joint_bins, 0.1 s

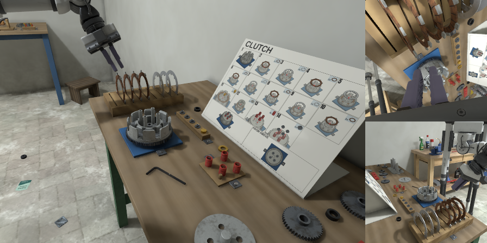R joints -64 93 85 108 -122 -74 -76, 694 -39 166, -7 -56 -83, 60 -69 41, 12. Torso joints 624. Base. Camera 71 -459 392, 83 25 -51, 31 -95 5

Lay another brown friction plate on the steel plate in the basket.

136 134 132 118 128 118 124 28 128 128 128 128
